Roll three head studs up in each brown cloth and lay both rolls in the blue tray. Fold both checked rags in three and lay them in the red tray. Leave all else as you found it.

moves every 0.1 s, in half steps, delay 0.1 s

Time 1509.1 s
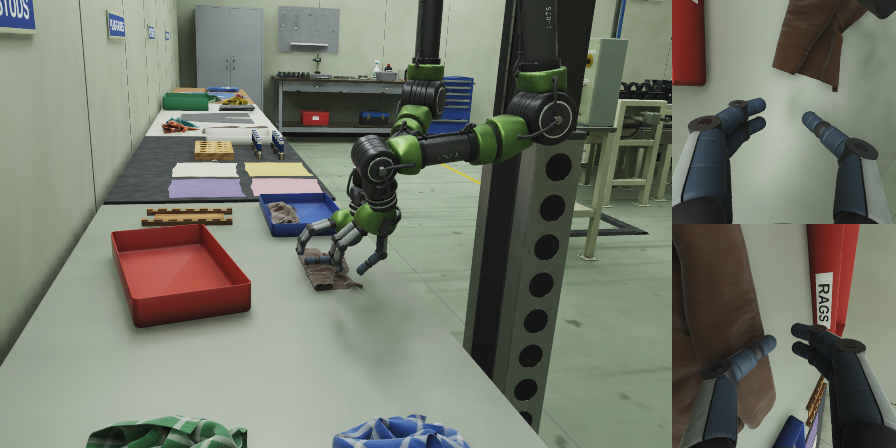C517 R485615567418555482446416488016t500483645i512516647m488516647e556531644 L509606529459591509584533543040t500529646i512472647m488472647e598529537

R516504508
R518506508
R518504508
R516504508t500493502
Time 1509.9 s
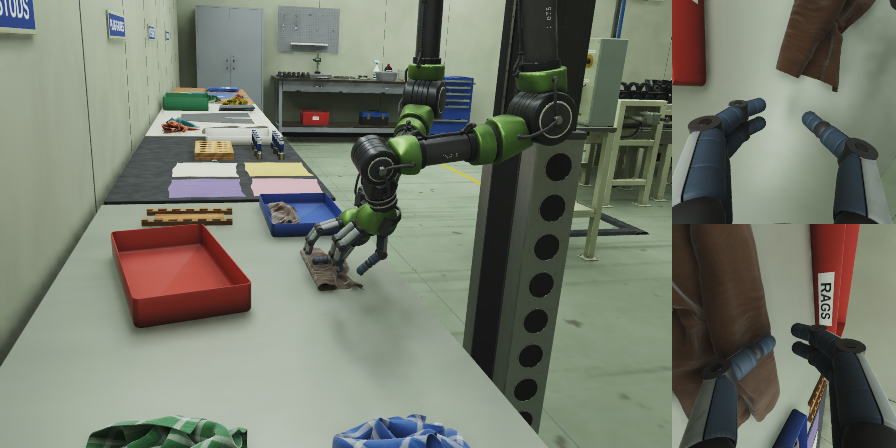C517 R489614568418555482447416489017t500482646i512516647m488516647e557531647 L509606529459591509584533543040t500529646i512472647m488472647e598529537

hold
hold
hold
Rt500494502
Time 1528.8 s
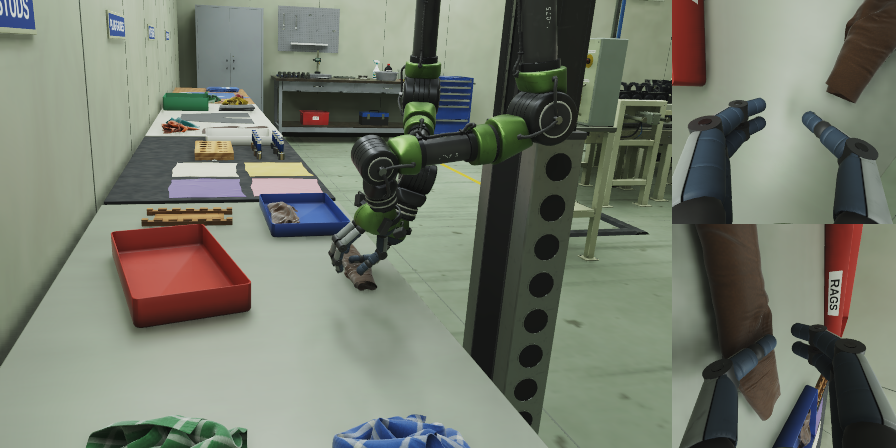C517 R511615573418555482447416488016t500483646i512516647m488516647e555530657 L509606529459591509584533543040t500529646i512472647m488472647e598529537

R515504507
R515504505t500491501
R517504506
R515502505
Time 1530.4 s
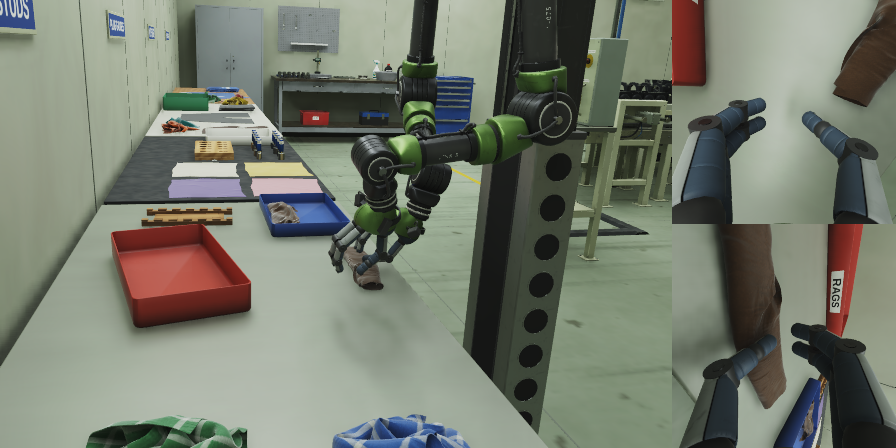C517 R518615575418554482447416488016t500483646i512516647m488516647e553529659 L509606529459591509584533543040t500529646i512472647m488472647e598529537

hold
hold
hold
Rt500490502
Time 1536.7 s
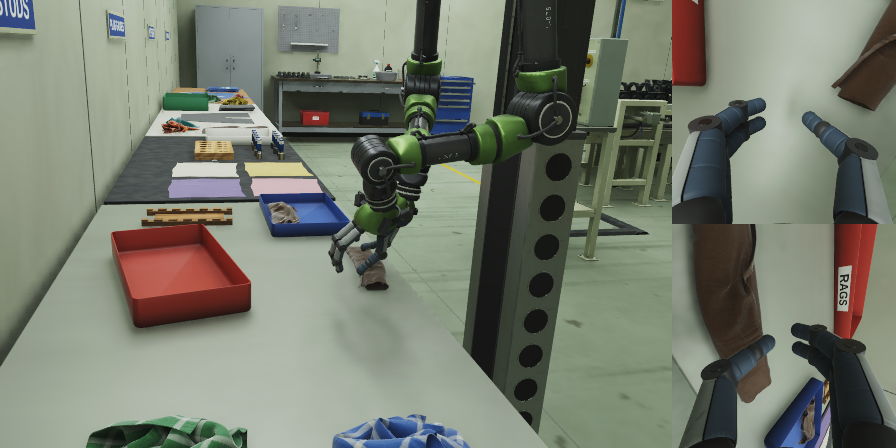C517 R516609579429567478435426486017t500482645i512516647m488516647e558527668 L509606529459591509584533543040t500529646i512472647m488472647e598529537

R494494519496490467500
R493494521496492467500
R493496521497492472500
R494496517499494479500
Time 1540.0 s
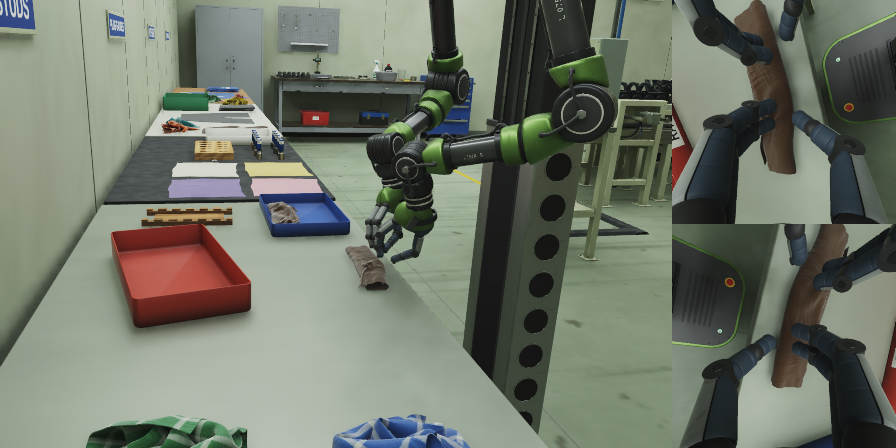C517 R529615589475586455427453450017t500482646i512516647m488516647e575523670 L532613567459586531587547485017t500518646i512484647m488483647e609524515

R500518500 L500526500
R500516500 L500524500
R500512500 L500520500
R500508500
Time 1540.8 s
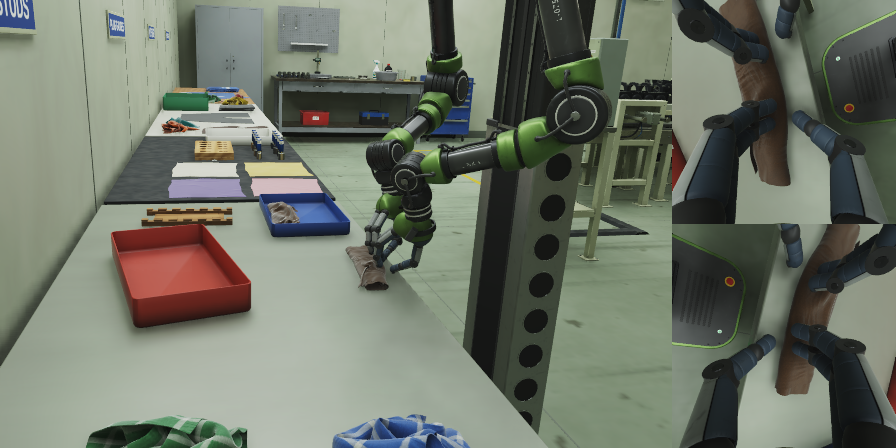C517 R529619589475586455427453450017t500482646i512516647m488516647e574524669 L532618567459586531587547485017t500518646i512484647m488483647e608525516

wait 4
R496500499 L498500499
R494500498 L496500499
R489500496501498498500 L491500497
R487498496 L487500496499500502500
R483498494 L483500494
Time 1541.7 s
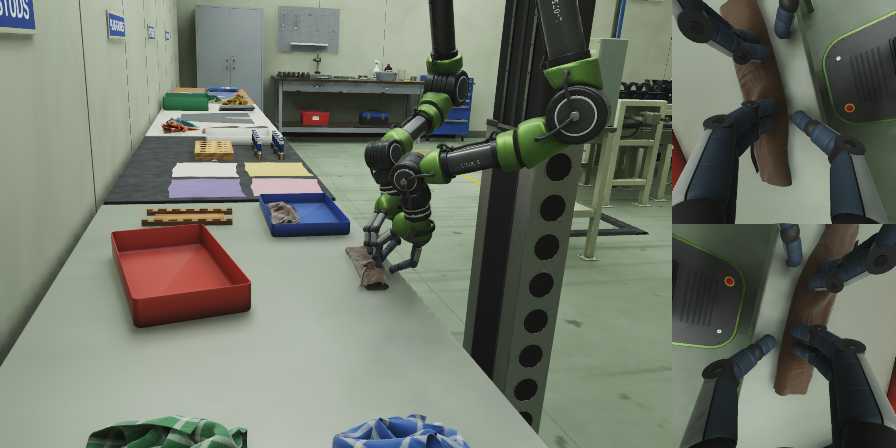C517 R528619589476586455427453450016t500482646i512516647m488516647e574524668 L531619567459586531587547485017t500518646i512484647m488483647e607525516

R482498496m500501500 L482498496
R482498496 L482498496
R482496496 L482496496
R482494496 L482494496
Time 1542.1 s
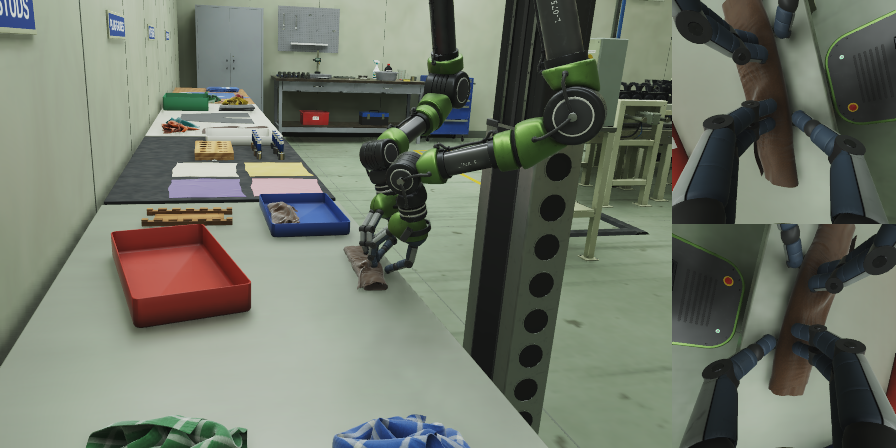C517 R525618589476586454427453450017t500482646i512516647m488516647e574525666 L528618567459586531587547485017t500518646i512484647m488484647e607526518

R484492497 L482492496
R485490495 L484490497
R487490496 L487490496
R487488496 L487488496
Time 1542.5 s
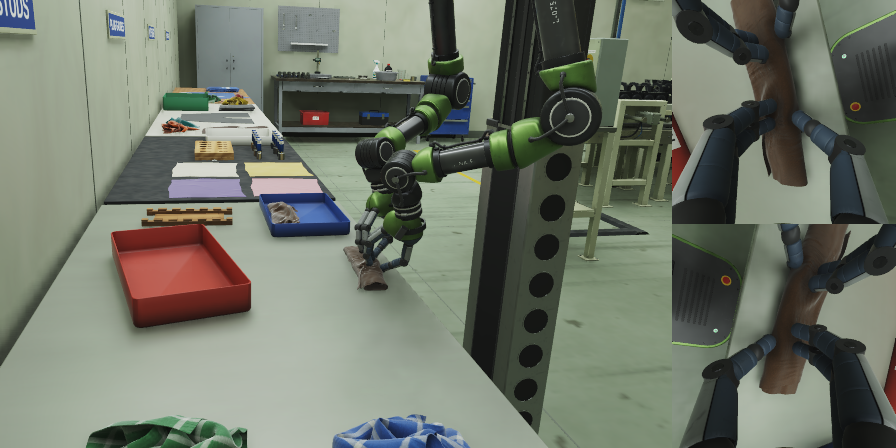C517 R522617588476586454427453450017t500482646i512516647m488516647e574526664 L526617566459586531587547485017t500518646i512484647m488484647e606526520

R486490498 L486488498
R484490497 L486490498
R484494497 L484492497
R484496497 L484496497
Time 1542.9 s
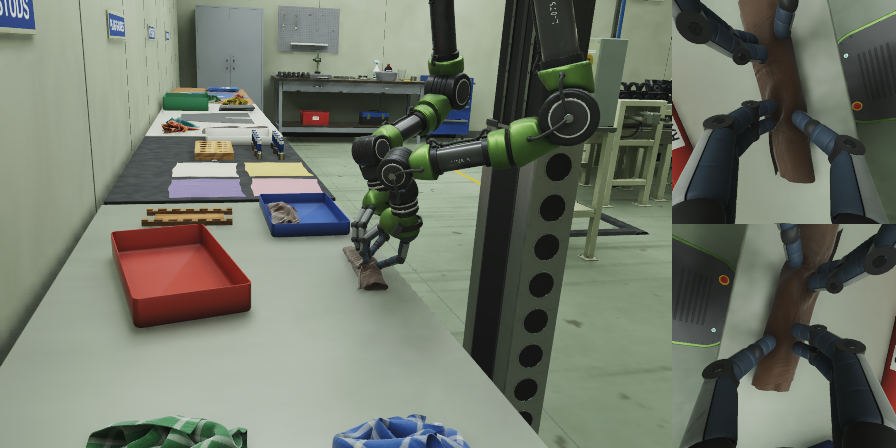C517 R520616587476586455427453450017t500482646i512516647m488516647e574526662 L524616565459586531587547485017t500518646i512484647m488484647e605526521

R484498497 L482496496
R482498496 L482498496
R482500496 L482498496
R482500496 L482500496
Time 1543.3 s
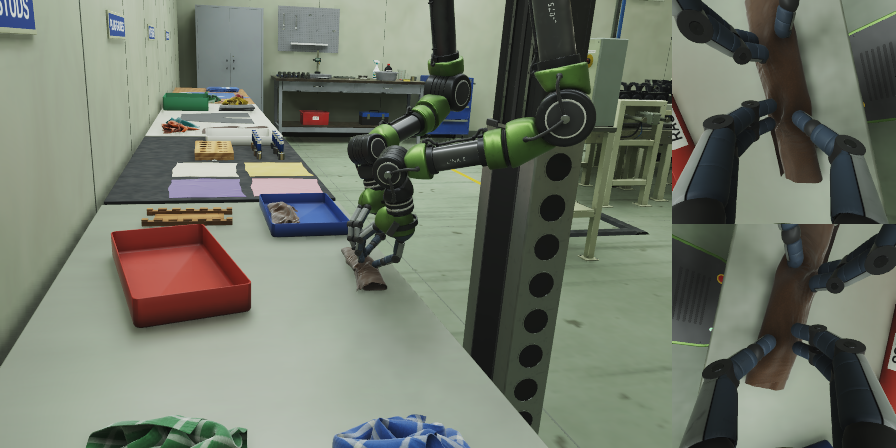C517 R517615587476586455427453450017t500482646i512516647m488516647e574527660 L521615565459586531587547485017t500518646i512484647m488484647e604527522

R482500496 L482500496
R483500494 L482500496t500499499
R483500494 L482500496
R482500496 L482500496
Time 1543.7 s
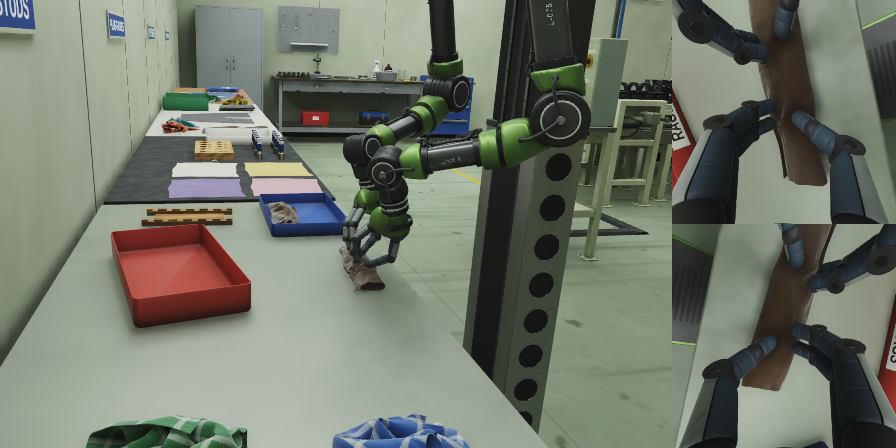C517 R514615586477586455427453450016t500483646i512516647m488516647e573527658 L518615564459586531587547485016t500517645i512484647m488484647e602528524

R482500496t500500499 L482500496
R482500496 L482500496
R482500496t500500499 L482500496t500501501
R482500496t500500501 L482500496
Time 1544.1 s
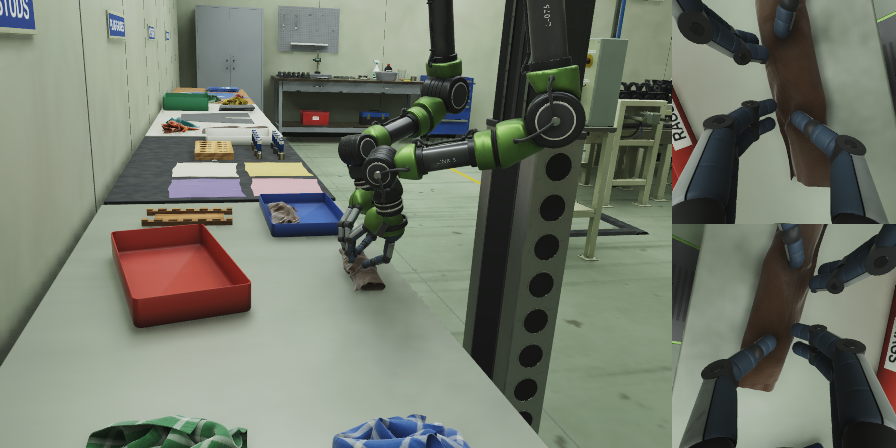C517 R512615585477586455427453450016t500483645i512516647m488516647e571528656 L515615563459586531587547485016t500517645i512484647m488484647e599528525

R482500496t500500501 L483500494
R482500496 L483502494
R484502497 L484502497
R487502496 L486502498
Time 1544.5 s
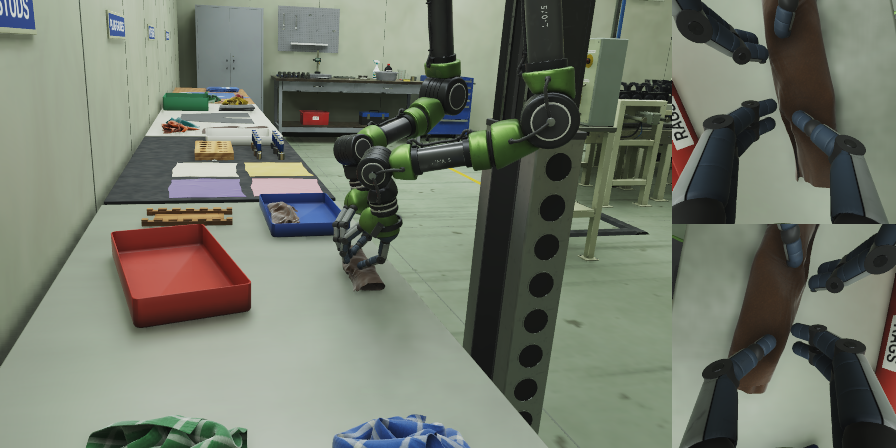C517 R509615585476586454427453450016t500483646i512516647m488516647e570529654 L512615563459586531587547485017t500517646i512484647m488484647e597529526

R489504496 L488502498
Rt500499500
Lt500501500
hold
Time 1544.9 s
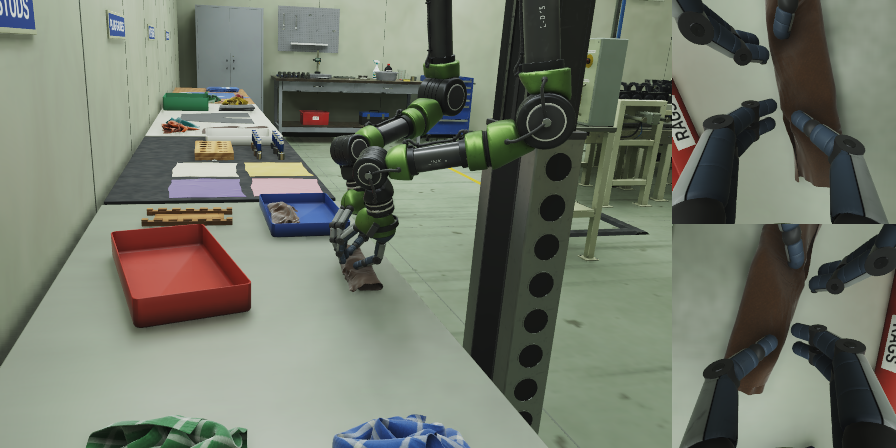C517 R507616584477586455427453450015t500484645i512516647m488516647e569529653 L510615562459586531587547485016t500517646i512484647m488484647e596529527

Rt500497501
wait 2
R500494500 L500494500
R500488500t500496501 L500488500t500502500
R502482501 L500482500
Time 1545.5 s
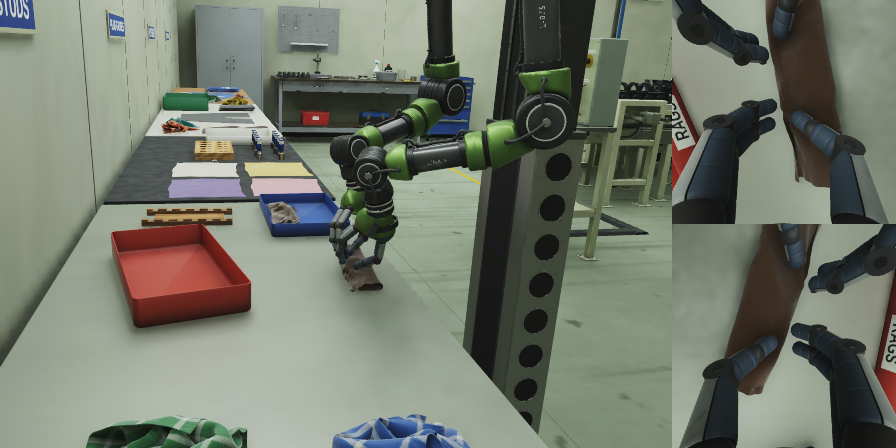C517 R507615584477586455427454450016t500483645i512516647m488516647e569529653 L510615562459586531587547485017t500517645i512484647m488484647e596529527

R504480501t500499500 L502478501t500501500
R511482504t500501500 L512482502502500501500t500499500
R523488506t500502500 L523490506
R541494509 L539496509
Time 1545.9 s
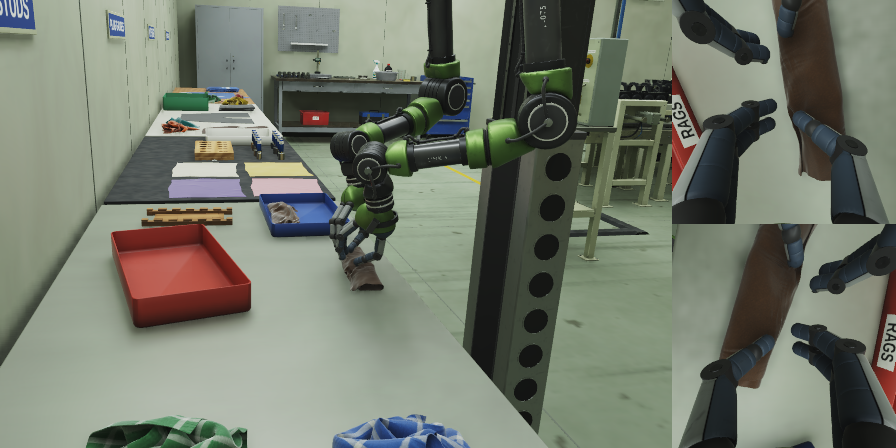C517 R507613584476586455427453450018t500481646i512516647m488516647e570529654 L510613562459586531587547485018t500518645i512484647m488484647e597529527

R554498514 L551498513
R560498516 L557498512
R558500515497500501500 L555498512
R547502511 L546504509
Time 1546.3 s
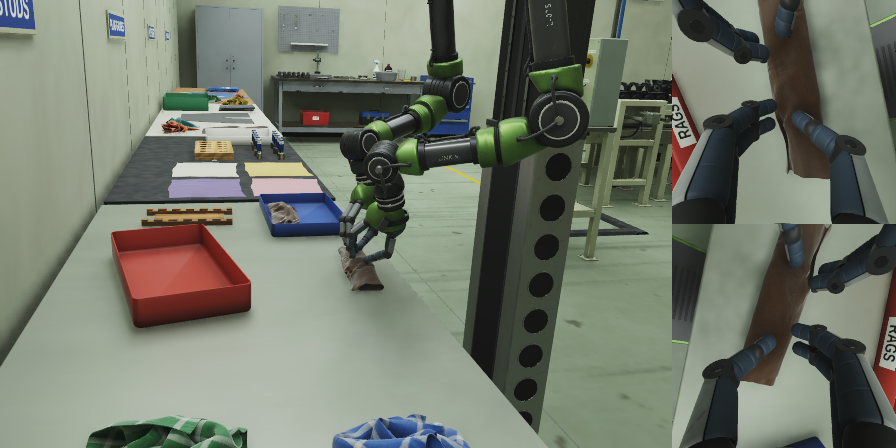C517 R514612586476586455427454450016t500483646i512516647m488516647e573527659 L517612564459585532587548486017t500517645i512484647m488484647e602528524

R535508507 L534508507
R522516505 L522518505
R514526502 L513526504
R506528502 L508528503
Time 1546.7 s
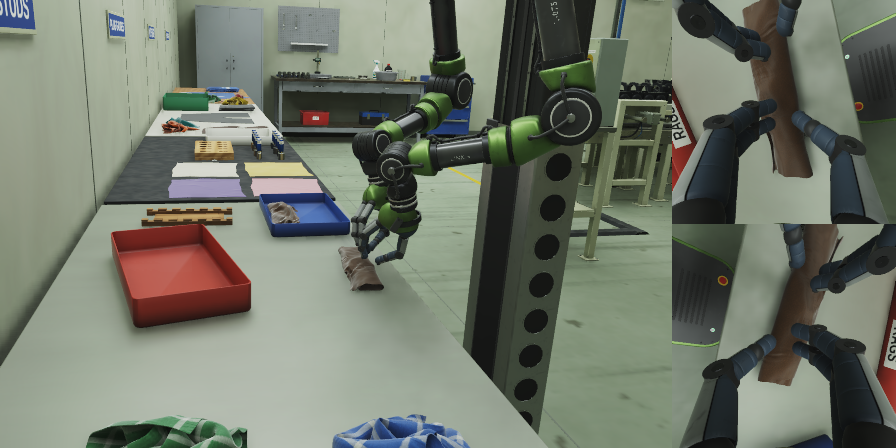C517 R521613588476585454427453450016t500483646i512516647m488516647e575525663 L523613565458585532587548485017t500517645i512484647m488484647e606526521

R502526501 L502526501
R498520499 L500520500
R496516499 L496516499
R494512498 L494510498
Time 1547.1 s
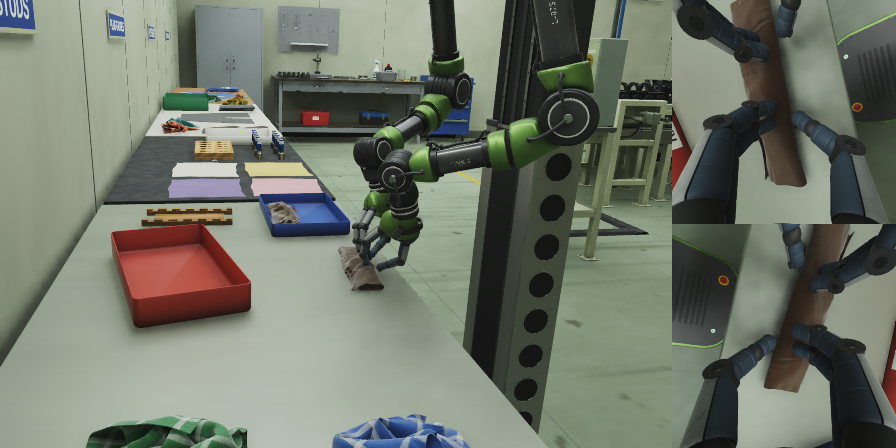C517 R521617588476585454427453450016t500483646i512516647m488516647e575526663 L524617566459585532587548485017t500517645i512484647m488484647e605527521

R492508499 L492506497
R490504499 L491504497
R488502498 L490504499
R487500496 L488502498
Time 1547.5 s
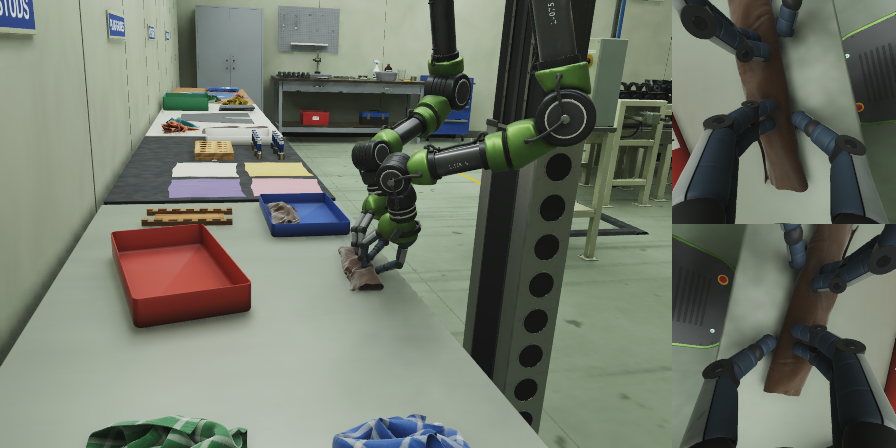C517 R520619588476585454427453450016t500483646i512516647m488516647e574526661 L523619565458585532587548486017t500517645i512484647m488484647e604527522

R485500495 L486500498
R480500496 L482500496m500500499
R478502495 L478500495m500501499
R476500496 L477500494
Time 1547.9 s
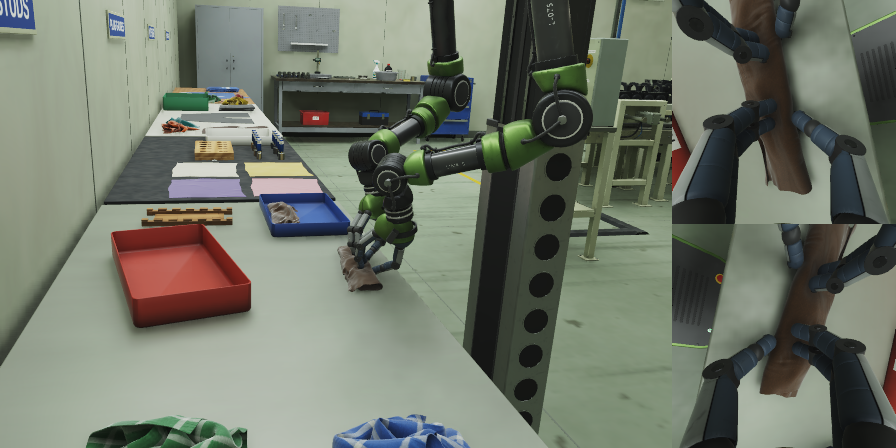C517 R518619587476585454428452450016t500483646i512516647m488516646e573527660 L521619565459585532587548485017t500517645i512484647m488483647e602528523

R475500494 L475500494
R477500494 L478500495
R480500496 L480500496
R486500498 L488500498
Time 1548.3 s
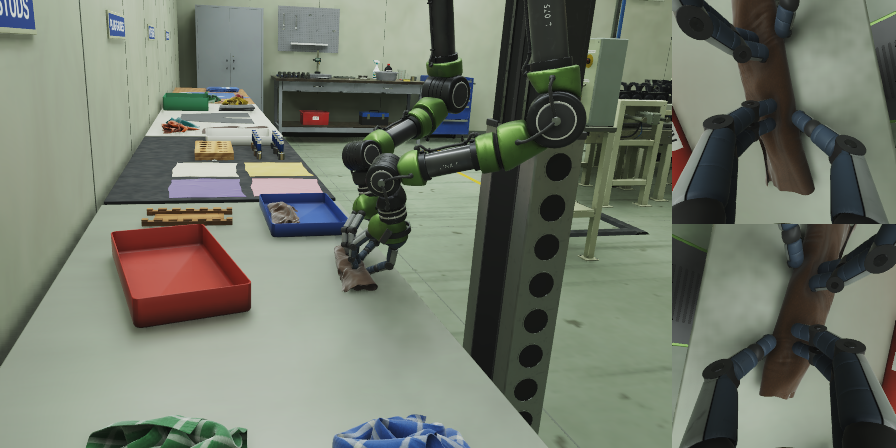C517 R514619586476585454427453450016t500483646i512516647m488516646e572528657 L517619564459585532587548485016t500517645i512484647m488484646e600528525

hold
hold
R500500500t500500499
hold
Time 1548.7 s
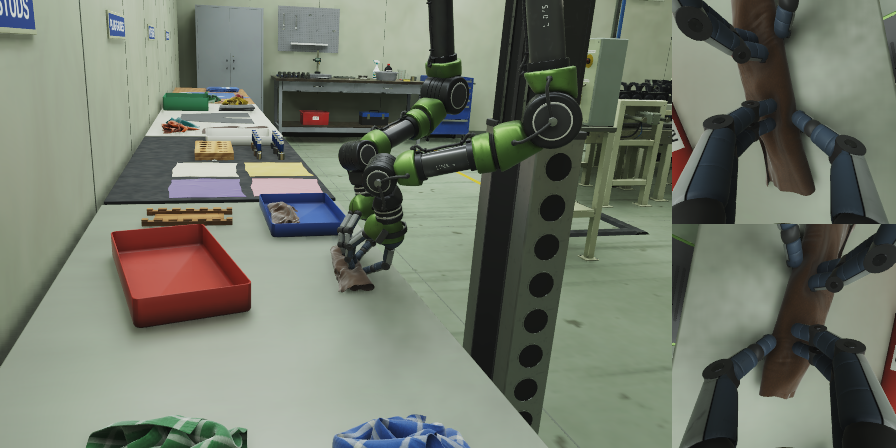C517 R512619586476585454427453450016t500483645i512516647m488516646e571528656 L515619564459585532587548486016t500517645i512484647m488484646e599529525

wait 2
R496500499 L496500499
R492500497t500500501 L492500499
R485500495 L484500497
R480500496 L480500496
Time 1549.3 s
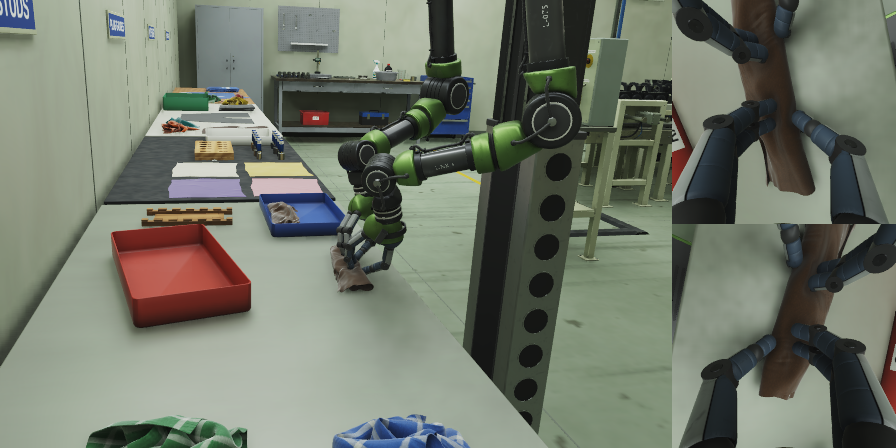C517 R511619586476585454427453450017t500482646i512516647m488516646e571528655 L515619564459585532587548485016t500517645i512484647m488484646e598529526

R477500494 L477500494501500498500
R475500494 L475500494
R473500493 L475500494
R471500492 L475500494
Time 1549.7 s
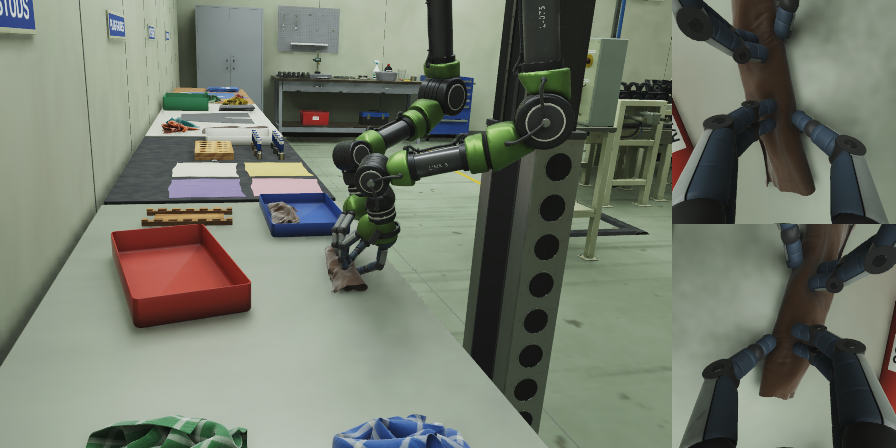C517 R508619585476585454427453450017t500482646i512516647m488516646e569529653 L511619563459586532587547486016t500517645i512484647m488484646e596529527

R472500495 L475500494m500499501
R472500495 L475500494
R473500493502502501500 L474500496
R473500493 L474500496t500500501
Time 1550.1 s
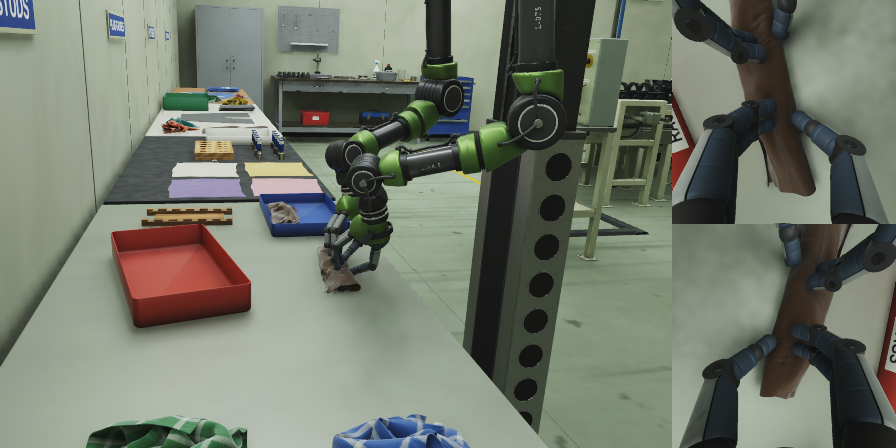C517 R503619584476585454427453450017t500482646i512516647m488516646e567530650 L507619562459586532587547486017t500517645i512484647m488483647e593530528

R473500493 L474500496
R473500493501500498500t500500499 L477500494m500501500
R473500493 L475500494
R475500494 L477500494
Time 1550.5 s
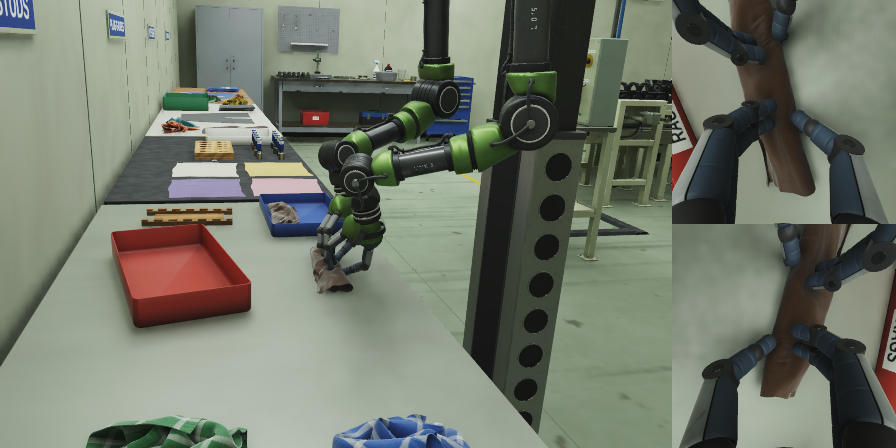C517 R499619583476586455427453450017t500482645i512516647m488516646e563530647 L503619561459586532587547486017t500517646i512484647m488484647e588531530

R477500494 L478500495498500499500
R482500496 L484500497t500500499
L490500499
hold
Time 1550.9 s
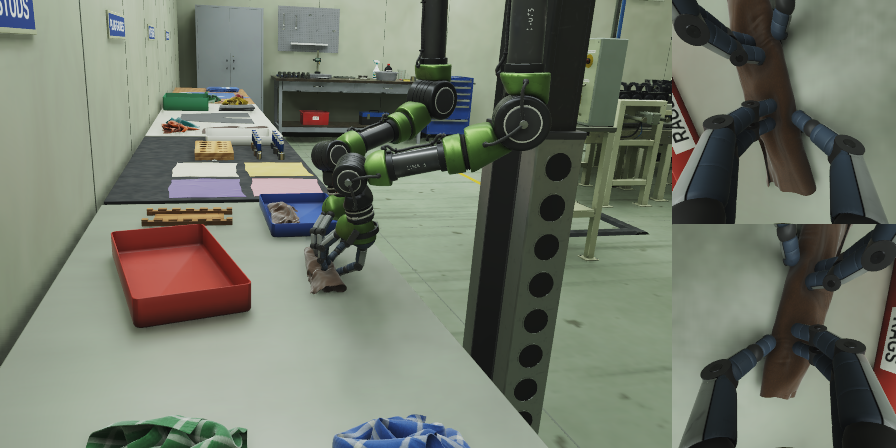C517 R496619582477586455427454450017t500482645i512516647m488516646e561531645 L500619560460586532587546485017t500517646i512484647m488484647e586531530

Rt500501501
L500500500
hold
Lm500500499
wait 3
R504492501 L504492499
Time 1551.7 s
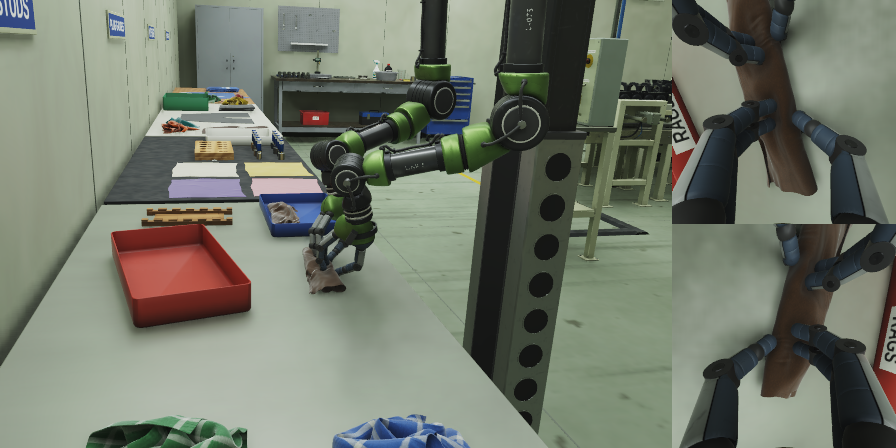C517 R495619582477586455427454450016t500483646i512516647m488517647e561531645 L500619560460586531587546485017t500518645i512484647m488484646e585531530

R508484503 L509484499
R509474505 L513474498
R511468506 L514468496
R510468508499500502500t500499500 L512468496
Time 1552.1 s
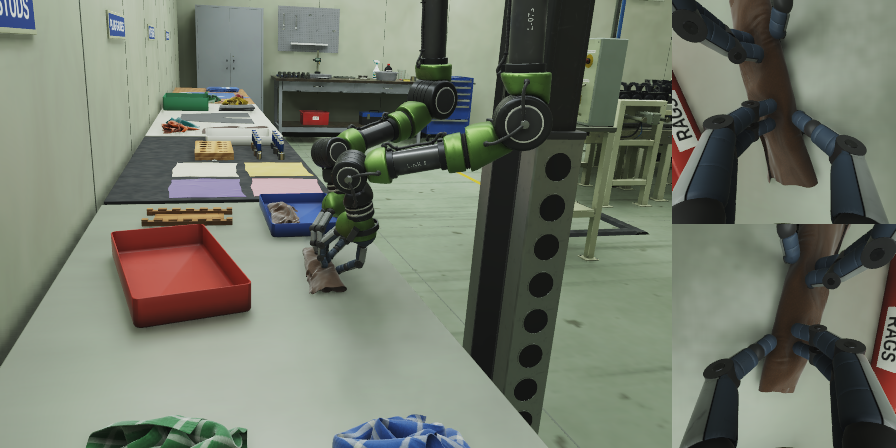C517 R496616582477586455427454450016t500483646i512516647m488517647e563531646 L501616560460586531587546485017t500518645i512484647m488484646e588531530

R508472507499502504500 L508472494501498504500
R500478506496508513500 L503480491500494513500
R492486506491512520500 L496486488499488523500
R482490504489516528500 L487490483499484529500
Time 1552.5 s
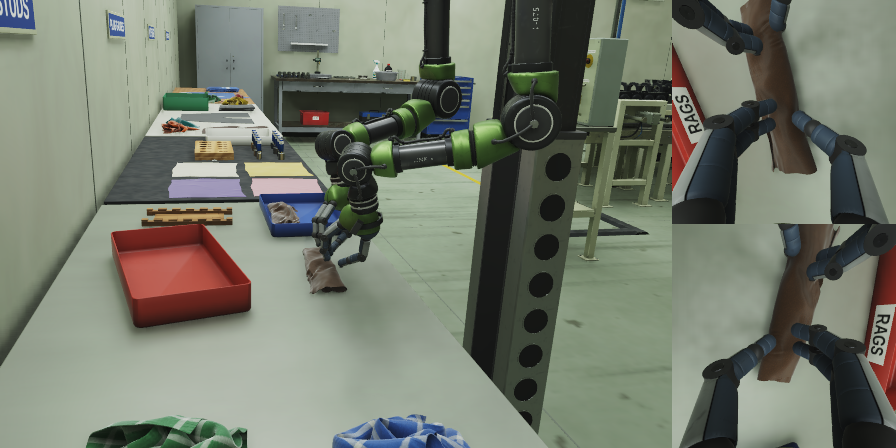C517 R496612584471584454428449453017t500482646i512516647m488517647e566530649 L501612558455584530585551487017t500518645i512484647m488484646e592530529

R473492504487518532500 L481492481498482533500
R465494503487518532500 L473494479499482535500
R459496503487518532500 L468496477499482535500
R459496503487518532500 L465496478499480535500
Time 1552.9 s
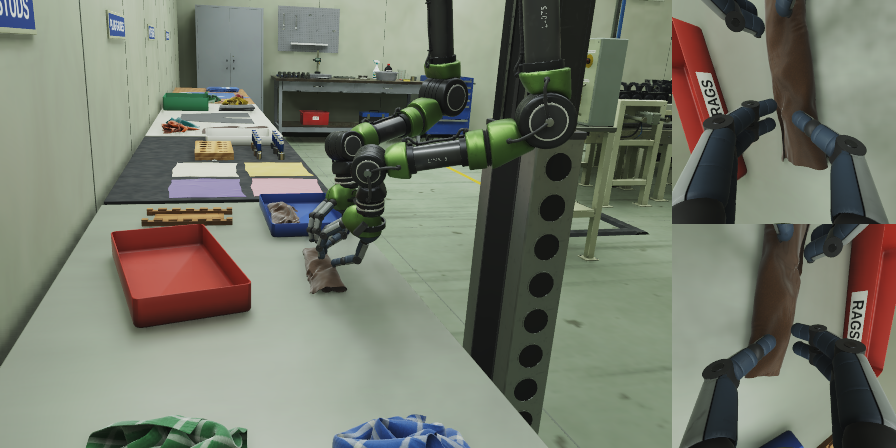C517 R492611584456576452432437462017t500482646i512516647m488517647e570529651 L498611556440576525577563494017t500518645i512484647m488484646e597529528

R460498501487518534500 L466498480499480535500
R468498500487518532500 L471498484498482533500
R475500500488518530500 L478500489498484531500
R483506501 L487506494499488523500
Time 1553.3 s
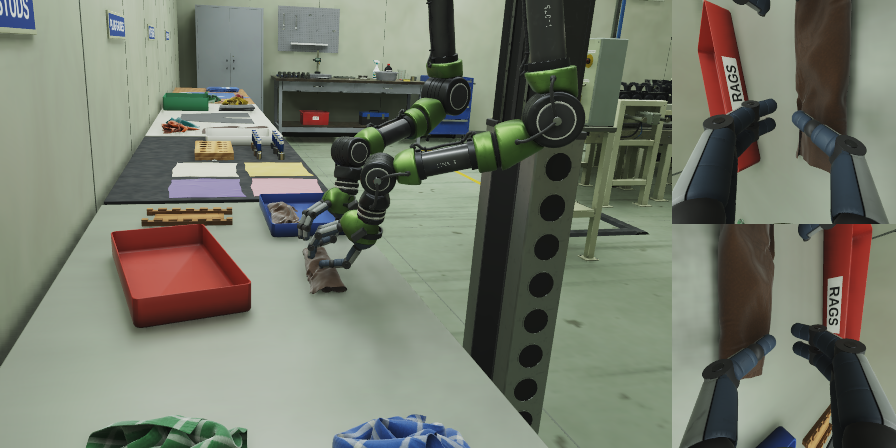C517 R485611584437562453442423474017t500482646i512516647m488517647e572528654 L491611552424562517563577501017t500518645i512484647m488484646e601528527

R489512501496508513500 L491514495
R494516500 L494516498
R496516499 L496516499
R498512499
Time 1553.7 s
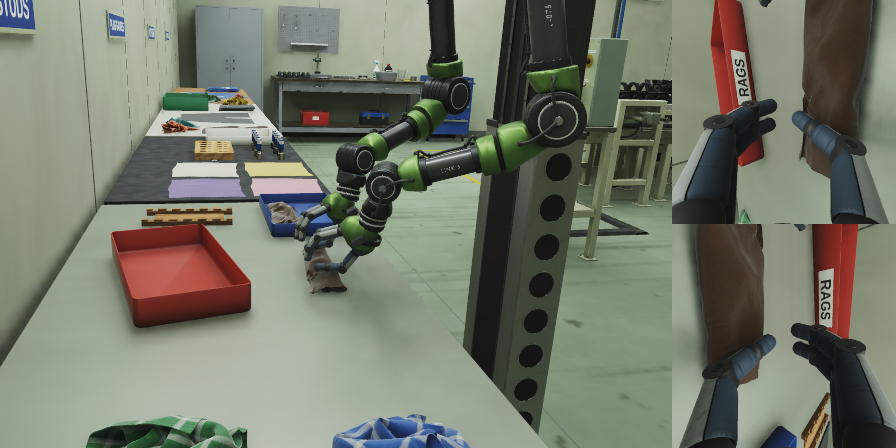C517 R483613584432558454446419478017t500482646i512516647m488517647e572528654 L490613552420558514559581503017t500518645i512484647m488484646e600528527

L500506500
hold
hold
L502500501
hold
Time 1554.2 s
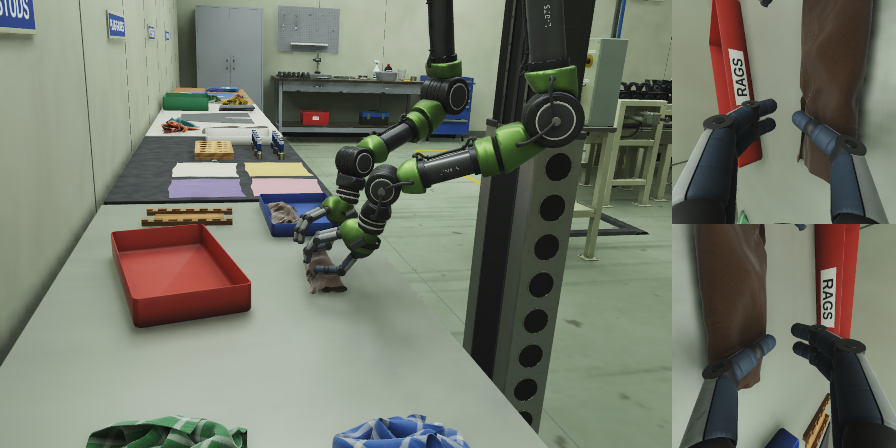C517 R483614584432558454446419478017t500482646i512516647m488517647e571528654 L490614552420558514559581503017t500518645i512484647m488484646e600528527

hold
R502502501 L502502501
R502504501
L502504501
R503504499
R501504498 L500504500
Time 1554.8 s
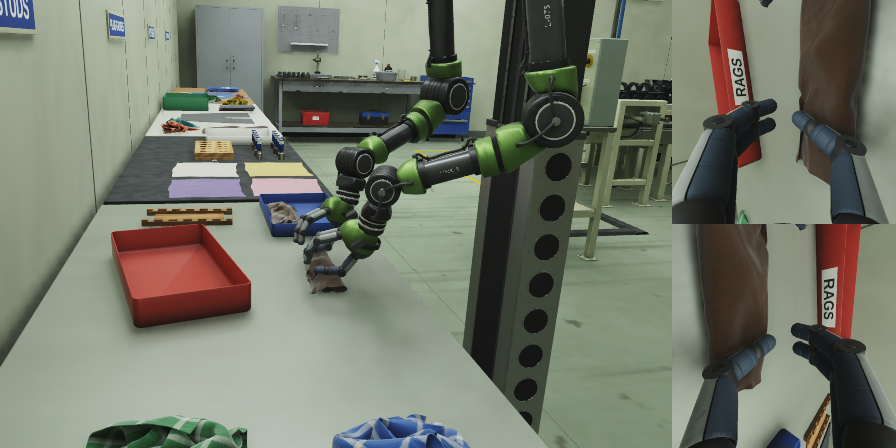C517 R483614584432558454446419478017t500482646i512516647m488517647e571528654 L490614552420558514559581503017t500517645i512484647m488484646e600529527

R503506499 L502504501
R506506502 L506504502
R510506501 L509506503m500500501
R514506502t500499500 L513504504
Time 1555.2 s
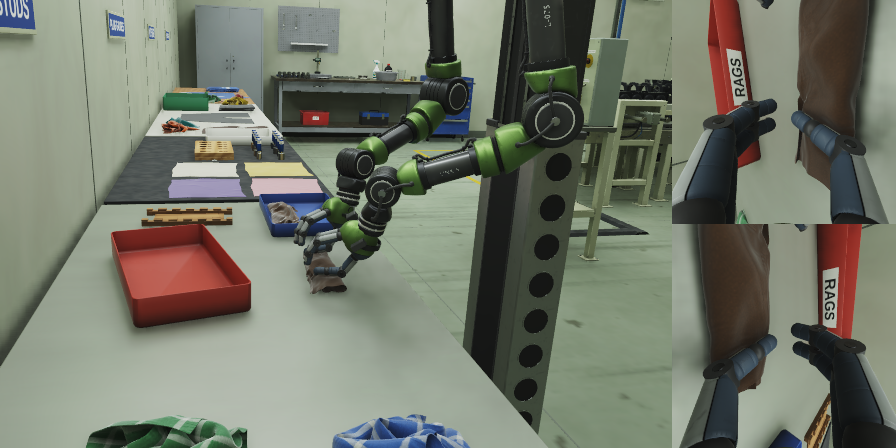C517 R483615584432558454446419478015t500484645i512516647m488517647e571529653 L490615552420558514559581503016t500517645i512484647m488484646e599529527

R516504503t500498500 L516502503t500501501
R517502506 L516502503t500502501
R517502506t500496501 L516502503t500503501
R517502506t500495501 L516502503
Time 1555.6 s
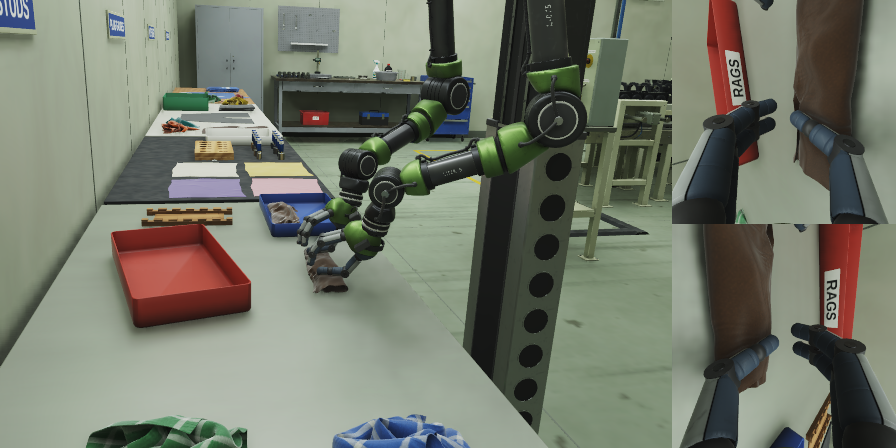C517 R485615584432558454446419478014t500486644i512516647m488517647e572528655 L493615552420558514559581503015t500515645i512484647m488484647e601528526

R516502503t500494502 L516502503t500504501
R518504504 L516502503
R518504504t500494502 L516502501t500505502
R518504504t500494502 L518504502
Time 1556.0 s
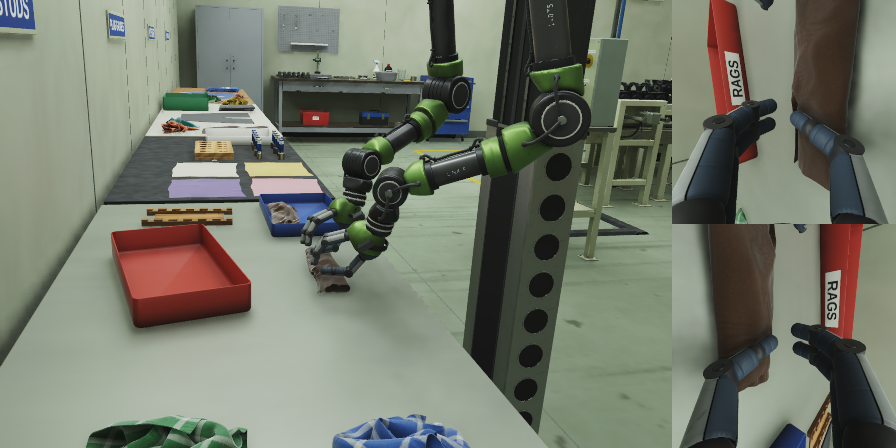C517 R488615585432558454446419478015t500485645i512516647m488517647e573528656 L495615553420558514559581503015t500516645i512484647m488484647e603528525

R517504506t500493502 L518504502
R517504506 L518504504t500505501
R517504506t500493502 L516502503t500506501
R517504506t500492502 L516502503
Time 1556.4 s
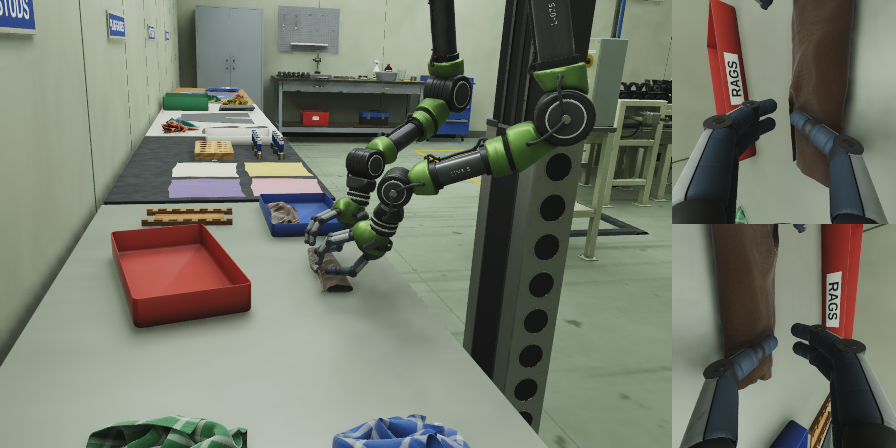C517 R490615585432558454446419478015t500484645i512516647m488517647e574527658 L497615553420558514559581503015t500515645i512484647m488484647e604527524

R517504506 L516502501t500507502
R517504506 L518504502
R515504505t500492502 L516504501t500507502
R515504505 L516504503t500507501
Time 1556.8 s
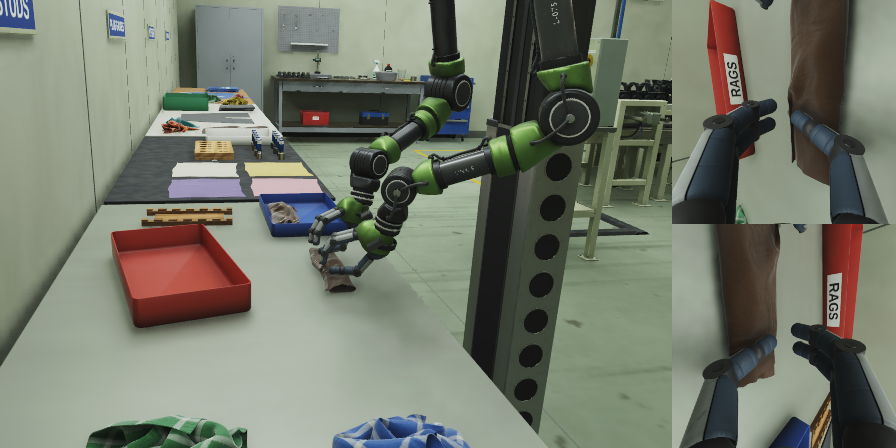C517 R492615586432558454446419478016t500483645i512516647m488517647e574527660 L499615554420558514559581503016t500517646i512484647m488484647e606527523

R515504505t500492502 L516504503
R517504506 L516504503
R517504506 L516502501
R517504506 L518504502
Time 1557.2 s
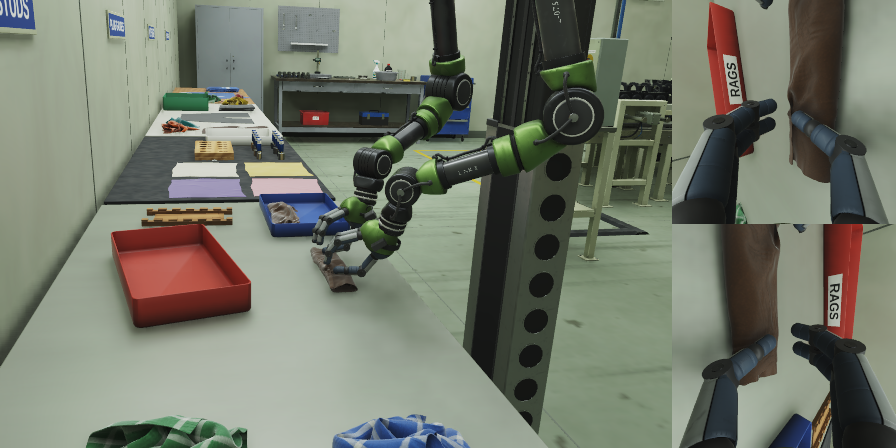C517 R494615586432558454446419478017t500483646i512516647m488517647e575526662 L501615554420558514559581503016t500517645i512484647m488484647e607526522

R515504505 L518504502
R517504506 L518504502
R515504505 L516504501
R513504504 L512504502t500507502
